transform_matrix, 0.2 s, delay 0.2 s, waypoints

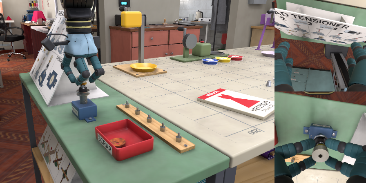R 433 11 82, 0 0 -100, -1 100 0, 14, tips 19 -15 109, 19 16 109, -19 16 109, -19 -15 109. L 498 313 329, 0 0 -100, 0 -100 0, 112, tips 19 66 131, 19 -66 131, -19 -66 131, -19 66 131. Camera 151 -556 272, 60 73 -32, 77 -63 0
right matrix: -1.000 -0.006 0.002 0.433 -0.006 1.000 0.000 0.011 -0.002 0.000 -1.000 0.082; gripper: 0.014; thumb: 0.019 -0.015 0.109; index: 0.019 0.016 0.109; middle: -0.019 0.016 0.109; ring: -0.019 -0.015 0.109
left matrix: 1.000 0.000 -0.002 0.498 0.000 -1.000 -0.002 0.313 -0.002 0.002 -1.000 0.329; gripper: 0.112; thumb: 0.019 0.066 0.131; index: 0.019 -0.066 0.131; middle: -0.019 -0.066 0.131; ring: -0.019 0.066 0.131

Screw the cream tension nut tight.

right matrix: -0.488 -0.873 0.002 0.434 -0.873 0.488 0.000 0.011 -0.001 -0.002 -1.000 0.082; gripper: 0.015; thumb: 0.019 -0.016 0.109; index: 0.019 0.015 0.109; middle: -0.019 0.015 0.109
left matrix: 1.000 0.005 -0.002 0.499 0.005 -1.000 -0.003 0.312 -0.002 0.003 -1.000 0.329
